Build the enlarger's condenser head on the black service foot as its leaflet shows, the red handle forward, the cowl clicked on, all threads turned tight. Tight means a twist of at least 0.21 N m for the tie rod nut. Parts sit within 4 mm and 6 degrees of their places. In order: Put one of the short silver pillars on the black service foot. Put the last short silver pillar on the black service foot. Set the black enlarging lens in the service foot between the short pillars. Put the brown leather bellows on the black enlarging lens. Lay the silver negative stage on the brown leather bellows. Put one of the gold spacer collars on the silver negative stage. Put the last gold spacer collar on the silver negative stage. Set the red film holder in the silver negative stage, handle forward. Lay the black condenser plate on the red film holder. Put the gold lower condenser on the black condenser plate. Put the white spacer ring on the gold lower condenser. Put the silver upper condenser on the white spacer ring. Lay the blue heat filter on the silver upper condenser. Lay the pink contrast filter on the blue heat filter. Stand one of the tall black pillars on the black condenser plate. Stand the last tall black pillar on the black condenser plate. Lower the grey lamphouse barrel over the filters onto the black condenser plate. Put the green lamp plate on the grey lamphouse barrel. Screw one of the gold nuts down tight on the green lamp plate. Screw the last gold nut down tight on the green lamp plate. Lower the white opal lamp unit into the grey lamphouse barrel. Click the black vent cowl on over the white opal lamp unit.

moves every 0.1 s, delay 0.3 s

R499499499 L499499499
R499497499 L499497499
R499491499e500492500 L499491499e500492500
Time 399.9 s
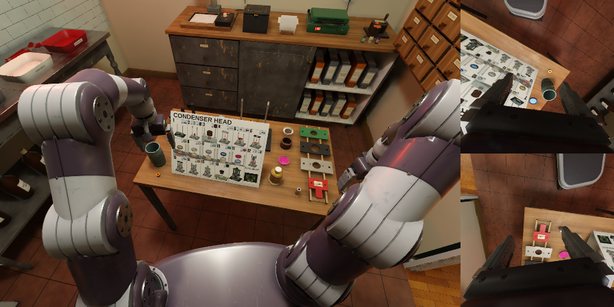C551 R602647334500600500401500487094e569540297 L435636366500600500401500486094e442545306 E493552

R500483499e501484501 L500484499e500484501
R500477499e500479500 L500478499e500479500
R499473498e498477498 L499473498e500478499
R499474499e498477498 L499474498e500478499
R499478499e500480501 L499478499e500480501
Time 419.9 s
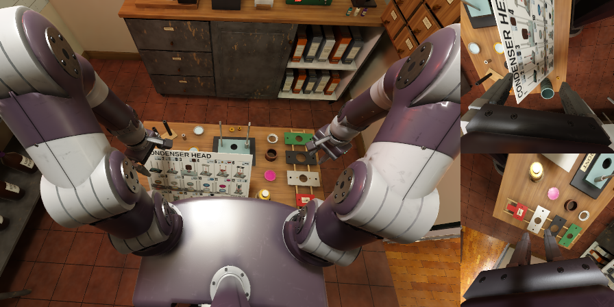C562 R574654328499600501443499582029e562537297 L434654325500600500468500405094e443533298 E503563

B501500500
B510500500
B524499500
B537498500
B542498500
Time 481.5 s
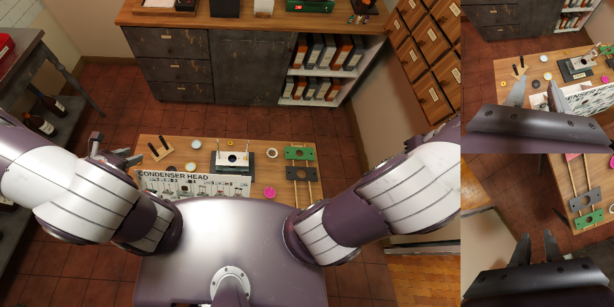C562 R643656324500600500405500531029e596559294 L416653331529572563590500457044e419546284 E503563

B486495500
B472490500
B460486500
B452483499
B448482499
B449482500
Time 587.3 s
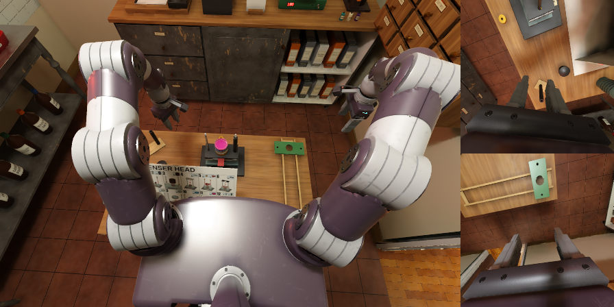C562 R605655366500600500506500600067e577559315 L436673376501600499447500415036e443564330 E503563

L457524510501502501500
L461526509
L473524506501501501500
L484520503
L493512500
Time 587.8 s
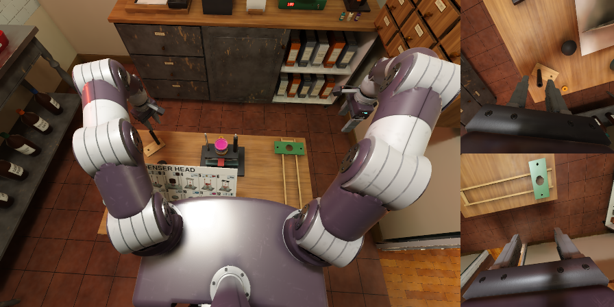C562 R605655366500600500506500600067e577559315 L409687382501600500443500418036e426583336 E503563

hold
hold
hold
hold
hold
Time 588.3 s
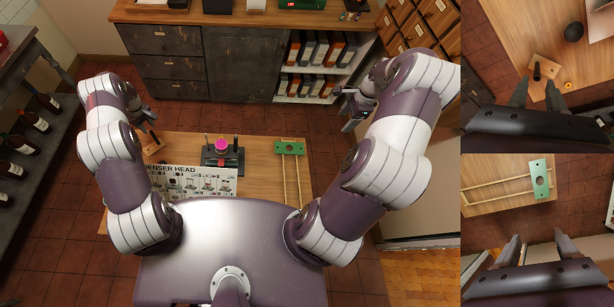C562 R605655366500600500506500600067e578559315 L404694383500600500443500418036e424589336 E503563

L500510500
L501521500500501500500
L501525499
L500526499
L500524499
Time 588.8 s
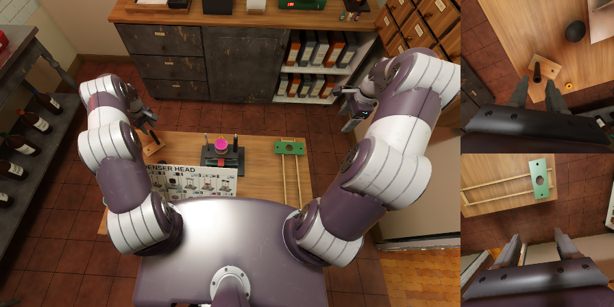C562 R605655366500600500506500600067e577559315 L404699384500600500442500418036e423593337 E503563

L500520499
L500511499
L500503499
hold
hold
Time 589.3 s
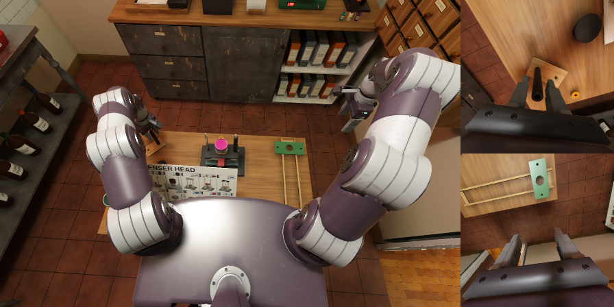C562 R605655366500600500506500600067e578559315 L404711383500600500442500418036e423602338 E503563

hold
hold
L501499499
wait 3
L500499499500500500464
hold
hold
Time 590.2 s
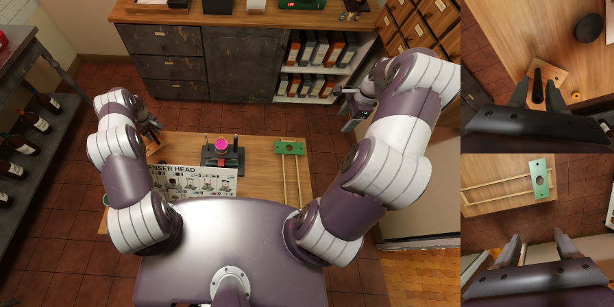C562 R605655366500600500506500600067e577559315 L404711384500600500442500418036e423603338 E503563

hold
L500493499
L500482499
L503473498
L508467496
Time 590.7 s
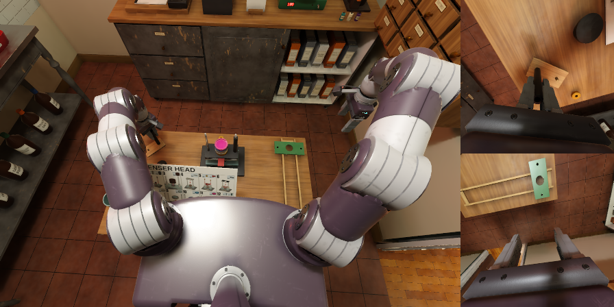C562 R605655366500600500506500600067e577559315 L404711384500600500442500418017e423602338 E503563

L516463493499500500500
L527461490
L534460488
L537461487
L538462486
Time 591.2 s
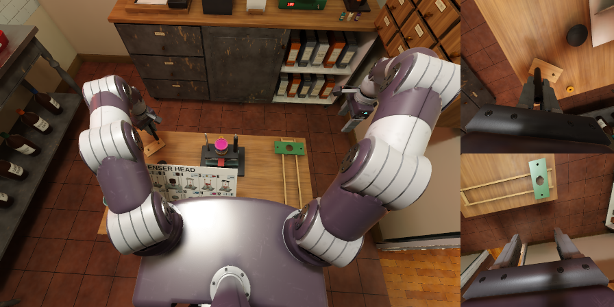C562 R605655366500600500506500600067e578559315 L408696382500600501442500418017e426588337 E503563

L538463485
L539464486
L539464486
L539464486
L539464486
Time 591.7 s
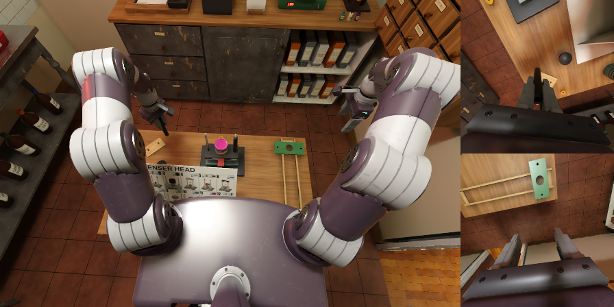C562 R605655366500600500506500600067e577559315 L429674375499600500442500418017e441562328 E503563

L539464486
L539465485
L540466485
L540469485
L536478487
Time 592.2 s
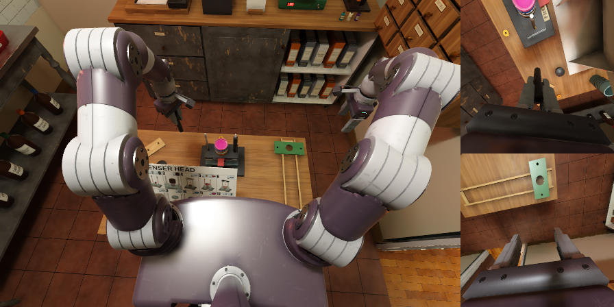C562 R605655366500600500506500600067e577559315 L451654368499600500442500418017e453547316 E503563

L527492490
L516501494
L506501498
L501499499
hold
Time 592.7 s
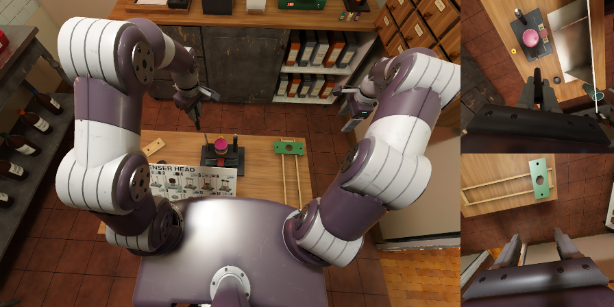C562 R605655366500600500506500600067e577559316 L469644362499600500442499418017e460542309 E503563

hold
hold
hold
L498500499
hold
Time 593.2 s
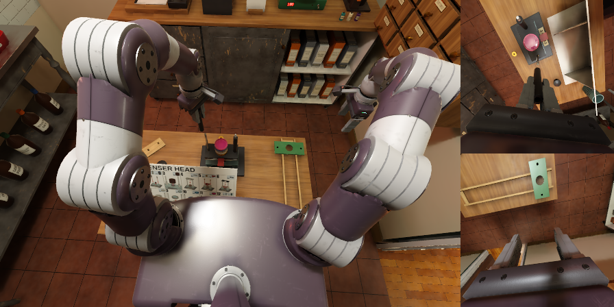C562 R605655366500600500506500600067e577559315 L470644362500600500442500418017e461542309 E503563

hold
hold
L504500497
L509502494
L508504494
L504505497
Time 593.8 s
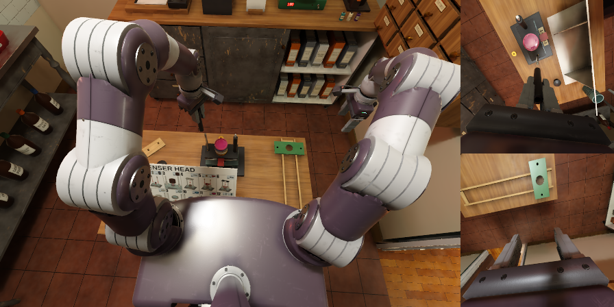C562 R605655366500600500506500600067e577559315 L470644362500600500442500418017e461542309 E503563

L501506498
L499506499
L499506499
L499506499
L499504499
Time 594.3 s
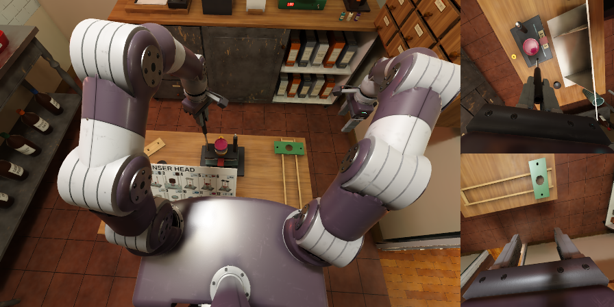C562 R605655366500600500506500600067e577559316 L473647360500600500442500418017e462543310 E503563

hold
hold
hold
L499510499
L499523499
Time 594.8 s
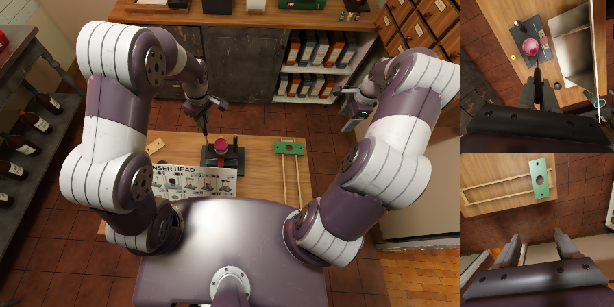C562 R605655366500600500506500600067e577559315 L473650361500600500442500418017e463544311 E503563

L499530499
L499533499
L499534498
L499534498
L499533499
